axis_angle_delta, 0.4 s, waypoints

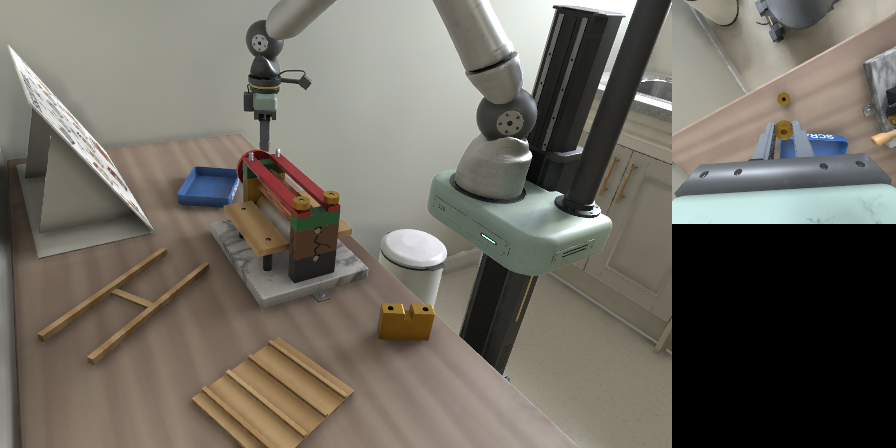R 428 -325 96, 0 0 -100, 38 92 0, 23. Base. Camera 851 637 506, -48 -72 -50, -86 51 8

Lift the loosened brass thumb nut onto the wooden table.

position: -2.2 -3.7 -6.6; rotation: -0.01 -0.01 -1.00 22.8; gripper: 0.0
base: 0.0 0.0 0.0
